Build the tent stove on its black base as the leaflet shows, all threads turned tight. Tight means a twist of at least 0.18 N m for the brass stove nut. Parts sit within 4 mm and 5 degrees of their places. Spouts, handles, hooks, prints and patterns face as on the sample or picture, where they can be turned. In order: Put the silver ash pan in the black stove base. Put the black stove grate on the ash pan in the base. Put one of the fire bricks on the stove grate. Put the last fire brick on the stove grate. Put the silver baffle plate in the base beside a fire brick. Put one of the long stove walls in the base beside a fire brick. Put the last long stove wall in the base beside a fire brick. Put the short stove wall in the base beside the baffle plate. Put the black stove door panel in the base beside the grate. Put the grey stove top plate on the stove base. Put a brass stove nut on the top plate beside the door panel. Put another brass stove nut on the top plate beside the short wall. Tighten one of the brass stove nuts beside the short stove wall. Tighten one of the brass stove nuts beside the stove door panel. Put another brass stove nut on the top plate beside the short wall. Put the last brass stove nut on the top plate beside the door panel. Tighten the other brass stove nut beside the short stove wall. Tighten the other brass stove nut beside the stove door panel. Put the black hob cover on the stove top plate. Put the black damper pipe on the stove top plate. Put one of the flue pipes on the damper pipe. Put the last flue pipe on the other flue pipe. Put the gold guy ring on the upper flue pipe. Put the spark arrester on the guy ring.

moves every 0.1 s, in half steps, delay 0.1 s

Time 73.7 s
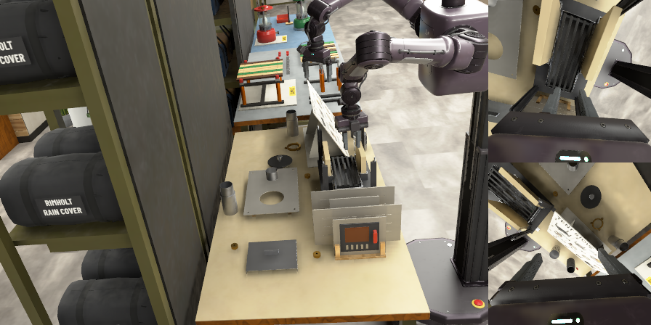C529 R554673720500600500430500571110e620586752 L571711629500600501599500516036e579602569

L487492470
L498496490497498501500
hold
L502500501500500500500
hold
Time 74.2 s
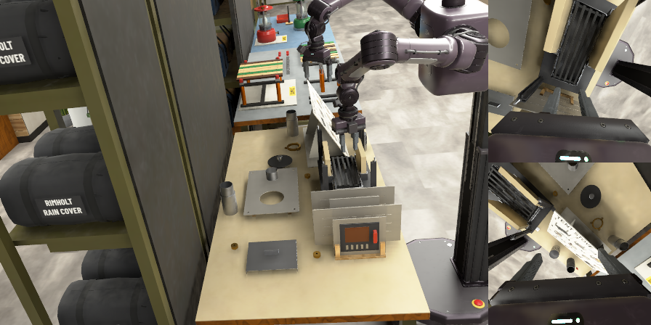C529 R554673721500600500430500571110e620586752 L568710624500600500598500520036e581601562

B505501494
B515502482
B525503470
B533503462
B539503456
